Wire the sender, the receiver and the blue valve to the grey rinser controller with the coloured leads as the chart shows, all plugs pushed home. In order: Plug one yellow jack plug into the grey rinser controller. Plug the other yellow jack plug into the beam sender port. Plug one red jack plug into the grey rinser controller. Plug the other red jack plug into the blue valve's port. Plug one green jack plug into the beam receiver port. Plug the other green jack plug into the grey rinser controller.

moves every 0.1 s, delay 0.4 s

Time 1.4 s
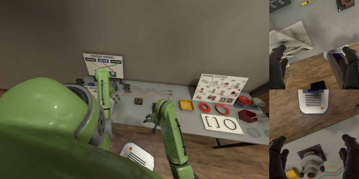C553 R534661293500600500414500552126t518426647i518574647m482574647r482426647e546620220 L451661350500600500586500448126t518574647i518426647m482426647r482574647e460620277

R500500499 L500499499
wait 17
R500500501500501500500 L502499498t500499500i500501500m500501500r500499500
R498506512500507500500t500506500i500494500m500494500r500506500 L510499497500502500500t500494500i500506500m500506500r500494500
R496513525500515500500t500512500i500489500m500489500r500511500e498504511 L519498496500504500500t500488500i500512500m500512500r500488500e502503496
R500500499500500500500t500511500i500489500m500489500r500511500e500500500 L500500499500500500500t500489500i500512500m500512500r500488500e500500500
Rt500509499i500490499m500490499r500511499 L490501501t500491500i500511500m500511500r500489500
R501496492t500506500i500489500m500489500r500511500 Lt500494500i500511500m500511500r500489500
Rt500505500i500489500m500489500r500511500 Lt500495500i500511500m500511500r500489500
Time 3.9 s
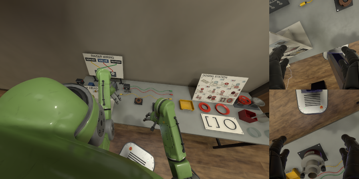C553 R534663297500600500419500558124t518430647i518570647m482570647r482430647e545621223 L454661350500600500585500447124t518570647i518430647m482430647r482570647e461620277

Rt500506500i500488500m500488500r500512500 Lt500495500i500511500m500511500r500489500
Rt500507500i500489498m500489498r500511498 Lt500493499i500511497m500511497r500489497
Rt500508500i500489493m500489493r500511493 Lt500492500i500511493m500511493r500489493
Rt500508500i500488488m500488488r500512487 Lt500491500i500512488m500512488r500488488
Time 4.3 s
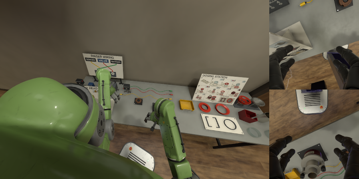C553 R534662295500600500417500555098t518442647i518556647m482556647r482445647e545621222 L453661350500600500585500447097t518558647i518445647m482445647r482555647e461620276

Rt500508498i500487486m500487486r500512486 Lt500491497i500505493m500505493r500495493
Rt500509494i500489490m500489490r500511490 Lt500491493i500504493m500504493r500496493
Rt500509491i500490495m500490495r500510496 Lt500492490i500503495m500503495r500497495
Rt500510488i500497499m500497499r500503499 Lt500495493
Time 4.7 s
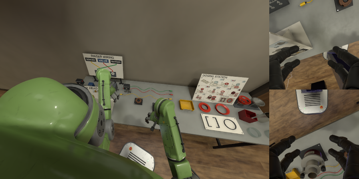C553 R534662295500600499417500555074t518450647i518541643m482541643r482459643e545621222 L453661350500600500585500447074t518549647i518460642m482460642r482540642e461620276

Rt500511490i500496500m500496500r500504500 Lt500496494i500501498m500501498
Rt500509493i500497500m500497500 Lt500497496
Rt500508497 Lt500496498i500502499m500502499r500498499
Rt500498501i500495498m500495498r500505498 Lt500496501i500507498m500507498r500493498
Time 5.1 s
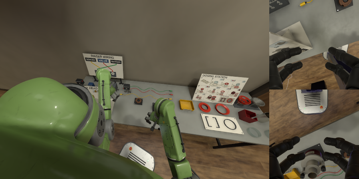C553 R534662295500600499417500555049t518462639i518527631m482527631r482473631e545621223 L453661350500600500585500447055t518538639i518467633m482467633r482533633e461620276

R500500501500501500500t500503500i500499500m500499500r500501500 L501499500t500499498i500499500m500499500r500501500
R498506511500508500500t500504498i500494498m500494498r500506498 L508496510500503500500i500498501m500498501
R496513524501516500500t500511495i500489495m500489495r500511495 L516492523500506500500
R495519537501523500500t500501500i500502501m500502501r500498501 L523490535500509500500
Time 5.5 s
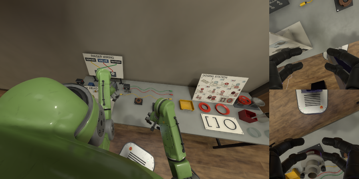C553 R534662295500600499417500555034t518474631i518524631m482524631r482475631e545621222 L453661350500600500585500447049t518533634i518468632m482468632r482532631e461620276

R500521542501528500500r500495502 L527489540501513500500
R518518531501530500500t500496502i500508503m500508503 L527488536501520499500
R538513514501529500500 L524488526501526499500
R550507497502524500500 L519489514501528500500
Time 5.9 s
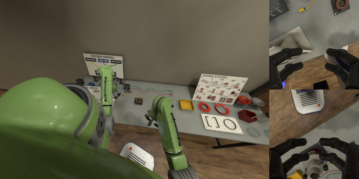C553 R533666303500600500427500568020t518480629i518516627m482516627r482484627e544623229 L458659357500600499582500442049t518533632i518468632m482468632r482533632e461618282

R555502488502520500500 L516490506501528500500
R555502485501519500500 L513491504501527499500e504495510
R554502487500519500500 L512492506501526499500e504495510
R554503489500519499500 L512493508501527500500e505494510
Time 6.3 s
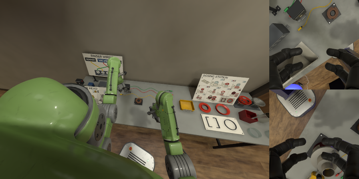C553 R544674313500600499463501593031t518476631i518523631m482523631r482477630e545629237 L469655370500600499559500419049t518533632i518467632m482467632r482533632e463614294

R555503490500519499500 L513494509500527500500e505494510
R555502489500518499500 L513493508500527500500e505492510
R555502488499518499500 L512493506500527500500e505493509
R555502487500518499500 L512492506501527500500e505492509
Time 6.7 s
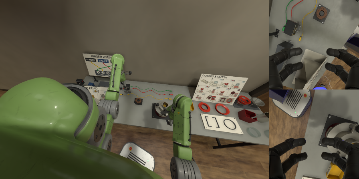C553 R567675308499600501491499600032t518476631i518524631m482524631r482477630e550631236 L474651374500600500521500402049t518533632i518467632m482467632r482533632e465612301

R554502487500518499500 L512492506501527500500e505492508
R553502488500518499500 L512492506501526500500e505491508
R549502489500517499500 L512494505500524500500
R540501491500514499500 L509495505500519500500
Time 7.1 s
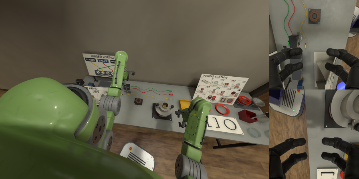C553 R591676303499600500519500598032t518476631i518524631m482524631r482477630e556631235 L480649377500600500480500402049t518533632i518467632m482467632r482533632e467609304

R528500494500510499500 L506496503500513500500e503495506
R514499496 L502497501500507500500e501495503
R503499497500501499500
hold
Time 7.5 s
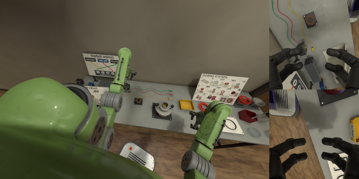C553 R613677298499600501544500590032t518476631i518524631m482524631r482477630e564630239 L485646380500600500444500417049t518533632i518467632m482467632r482533632e470605307

R499499499
hold
L501500499
hold
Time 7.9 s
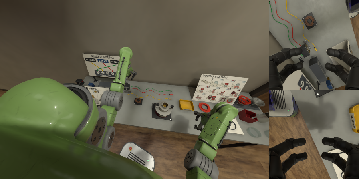C553 R619678296500600500550500587032t518476631i518524631m482524631r482477630e567630240 L486645381500600500437500422049t518533632i518467632m482467632r482533632e470604308

L501499498
R499499499
hold
hold
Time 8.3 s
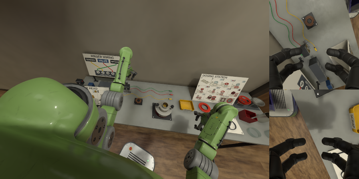C553 R619678296500600500550500587032t518476631i518524631m482524631r482477630e568630240 L486645381500600500437500422049t518533632i518467632m482467632r482533632e470604309

hold
B501501503
B503504513
B505508528
L498501501500501499500 B507512541
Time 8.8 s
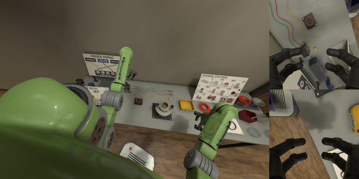C553 R619678296500600500550500587032t518476631i518524631m482524631r482477630e568630240 L487645381500600500437500422049t518533632i518467632m482467632r482533632e470604308

B510516553
L496501501 B512519562
B512521568
B512522571
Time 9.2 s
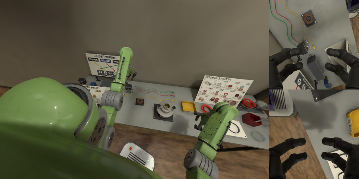C553 R618678297499600501550500587032t518476631i518524631m482524631r482477630e567630241 L486645381499600500437500422049t518533632i518467632m482467632r482533632e469604310

B513521572
B512520569
B511519563
B510516554
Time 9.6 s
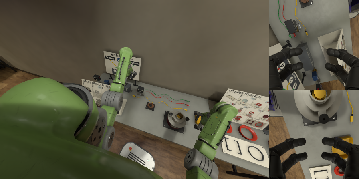C553 R618678296500600500550500587032t518476631i518524631m482524631r482477630e567630240 L486646381500600500437500423049t518533632i518467632m482467632r482533632e470605308

B508512543
B505509530
B503505515
hold
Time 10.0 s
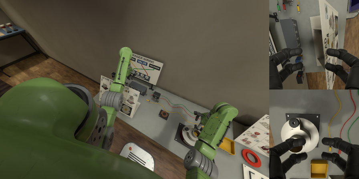C553 R619678296500600500550500587032t518476631i518524631m482524631r482477630e568630239 L487645380500600500437500423049t518533632i518467632m482467632r482533632e470605307

hold
hold
hold
hold
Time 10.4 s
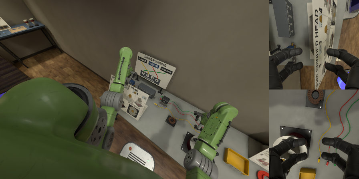C553 R619678295500600500550500587032t518476631i518524631m482524631r482477630e568630238 L487646380501600500437500423049t518533632i518467632m482467632r482533632e471605307

hold
hold
hold
hold
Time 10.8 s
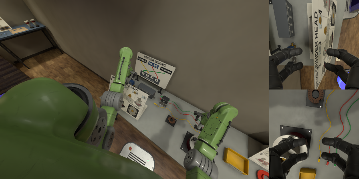C553 R618678296500600500550500587032t518476631i518524631m482524631r482477630e567630240 L486645381500600500437500423049t518533632i518467632m482467632r482533632e470605309

L499505498496497503500
Re501501501 L498513498492495506500e506488513
L497519498491496507500
L497523498491498507500t500497499i500502499m500502499r500497499
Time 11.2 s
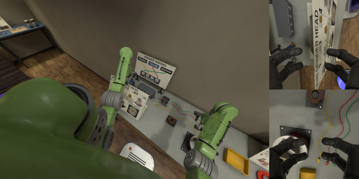C553 R619678296500600500550500587032t518476631i518524631m482524631r482477630e568630239 L487646381500600500437500423049t518533632i518467632m482467632r482533632e470605308

L496526496491499507500t500491499i500508499m500508499r500491499
L496526493491499506500t500499500i500501500m500501500r500498500
L495525491493500505500t500493497i500511496m500511496r500489496
L494524489495500504500t500497499i500503499m500503499r500498499
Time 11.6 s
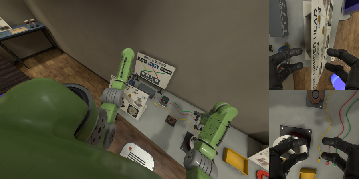C553 R619679296500600500550500587032t518476631i518524631m482524631r482477630e568631240 L486651380493599490441488420049t518533632i518467632m482467632r482533632e472602312

L493522488496500503500t500494500i500505500m500505500r500495500
L493520489497500503500t500498501i500503501m500503501r500497502
L496511494t500498501r500497501
L499503497t500500499i500501500m500501500r500499500
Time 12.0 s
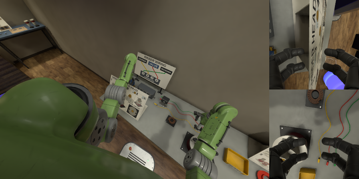C553 R619678296500600500550500587032t518476631i518524631m482524631r482477630e567631239 L484663378484596477444472422040t518528631i518472631m482472631r482527631e474603317

Lt500494497i500512495m500512495r500488495
Lt500499500i500501500m500501500r500499500
Lt500497499i500505498m500505498r500495498
Lt500502501i500495502m500495502r500505502
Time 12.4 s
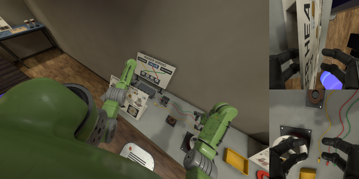C553 R619678296500600500550500587032t518476631i518524631m482524631r482477630e568631240 L481671374480594472445466424028t518523631i518478631m482478631r482522631e474607316

L498499499t500501501
L498498499i500496502m500496502
Lt500501501r500502501
hold
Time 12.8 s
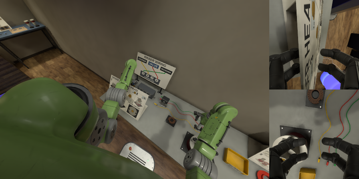C553 R619678296500600500550500587032t518476631i518524631m482524631r482477630e568631240 L481671374480594473445466424021t518520630i518483629m482483629r482517629e474607316

hold
Lt500494500i500505500m500505500r500495500
hold
Li500505500m500505500r500495500
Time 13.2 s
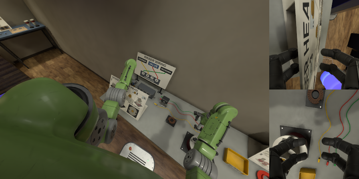C553 R619678296500600500550500587032t518476631i518524631m482524631r482477630e568631240 L481671374480594473445466424026t518521631i518479631m482479631r482521631e474607316

Lt500497500i500505500m500505500r500495500
Lt500498500i500505500m500505500r500495500
Lt500497500i500505500m500505500r500495500
Lt500497500i500505500m500501500r500495500
Lt500496500i500505500r500495500
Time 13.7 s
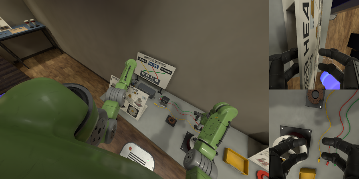C553 R619678296500600500550500587032t518476631i518524631m482524631r482477630e568631240 L481671374480594473445466424016t518516631i518484631m482484631r482516631e474607316

Lt500496500i500501500r500495500
Lt500496500i500500499r500495500
Lt500496500i500499499r500496500
Lt500496500r500500499
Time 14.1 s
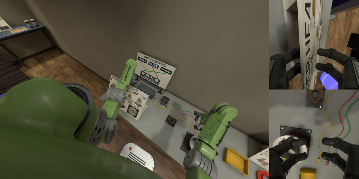C553 R619678296500600500550500587032t518476631i518524631m482524631r482477630e568631240 L481671374480594473445466424008t518513631i518489631m482488631r482511631e474607316

L497496495t500500499i500503499m500503499r500497499
L492490488t500497496i500510495m500509495r500492494
L489483484499501500500t500493494i500516491m500514491r500486491
L489476485t500492494i500517489m500515490r500484489
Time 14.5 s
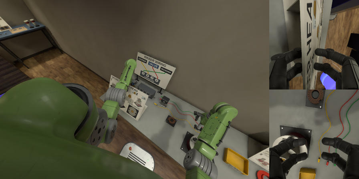C553 R619678296500600500550500587032t518476631i518524631m482524631r482477630e568631240 L481671374480594473445466423002t518508631i518489631m482487631r482506631e474607316

L483475491i500515490r500485490
L473482500500502500500m500514492
L464491507499503500500e488503506
Re501499501 L457497511499503500500e486506510
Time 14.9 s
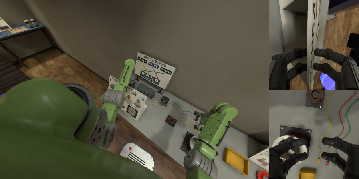C553 R619678296500600500550500587032t518476631i518524631m482524631r482477630e567631239 L478667370480594472445466424000t518506629i518492630m482490630r482505630e472606311

L453500512500503500500e485503510
Re501498501 L453499512500504501500e484501511
Re501499501 L453500510500504501500e484503512
L453498511501504500500
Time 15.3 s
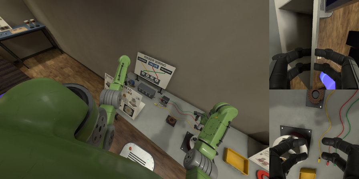C553 R619678296500600501550500587032t518476631i518524631m482524631r482477630e568631240 L467659370480594473443466426000t518506629i518492630m482490630r482505630e468603311

L454499511501504501500
L456499511501504501500e483499513
L461501510501503501500
L469503508501502501500
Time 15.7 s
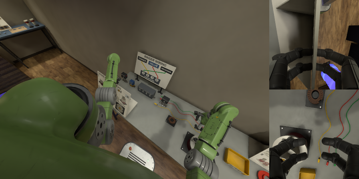C553 R619677296500600500550500587032t518476631i518524631m482524631r482477630e568629239 L447659376478594473439465429000t518506629i518492630m482491630r482505630e461603315

L481508506501502501500m500513492r500484489
L492515504
L501517505
L508513508
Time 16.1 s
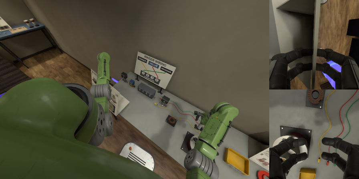C553 R619677296500600500550500587032t518476631i518524631m482524631r482477630e568629240 L428660381477594474435465432000t518506629i518492630m482491630r482505630e453604321

L513509510
L513507511
L510505508
L505503503
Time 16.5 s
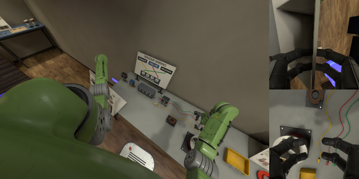C553 R619677296500600500550500587032t518476631i518524631m482524631r482477630e568629240 L423666384476594474435465433000t518506629i518491630m482491630r482505630e451607324

hold
hold
L500498499500500500500
hold
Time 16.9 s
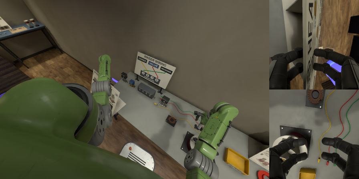C553 R619677296500600500550500587032t518476631i518524631m482524631r482477630e568629240 L427669389475593474435464433000t518506629i518491631m482490630r482505630e453606329

hold
hold
hold
hold
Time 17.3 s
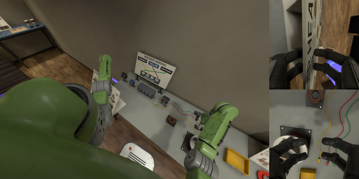C553 R619677296500600500550500587032t518476631i518524631m482524631r482477630e568629240 L427669390475593474435464433000t518506629i518491631m482490630r482505630e453605329

L500498498500500500500
hold
Lt500493496
hold
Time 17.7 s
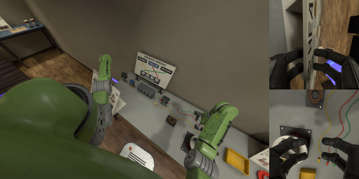C553 R619677296500600500550500587032t518476631i518524631m482524631r482477630e568629239 L427669390475593474435464433000t518506629i518491630m482490630r482505630e453605329

L501499499t500496498i500510494m500509495r500490494
Lt500499499i500502499m500502499r500498499
Lt500501500i500499500m500499500r500501500
Lt500502500i500499500m500499500r500501500
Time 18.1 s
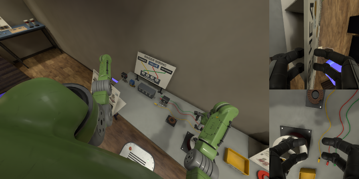C553 R619677296500600500550500587032t518476631i518524631m482524631r482477630e568629239 L427669389474593474435463433000t518506629i518491631m482490630r482505630e453605329

Lt500502500i500498500m500498500r500502500
Lt500503500i500498500m500498500r500503500
Lt500508500i500493499m500492500r500510500
L500499498t500512502i500489499m500489500r500514500
hold
Lt500506501i500495500m500496500
hold
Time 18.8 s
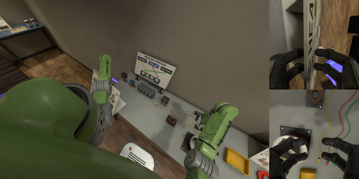C553 R619677296500600500550500587032t518476631i518524631m482524631r482477630e568629240 L427669390475593474435464433004t518508629i518489631m482488631r482507630e453605329

Lm500501500
hold
hold
L502494500502500498500t500504500i500496500m500496500r500504500
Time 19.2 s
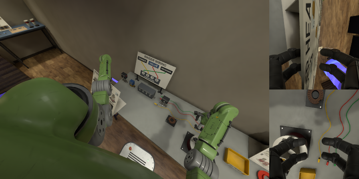C553 R619677296500600500550500587032t518476631i518524631m482524631r482477630e568629240 L427669390475593474435464433025t518520631i518479630m482478631r482520630e453605329

L508483505506500494500t500509500i500491500m500491500r500509500
L512471508510500491500
L512462508513500488500t500506500
L515461503514500487500t500495500i500502500m500502500r500498500
L525469492512499488500t500490498i500508498m500508498r500492498
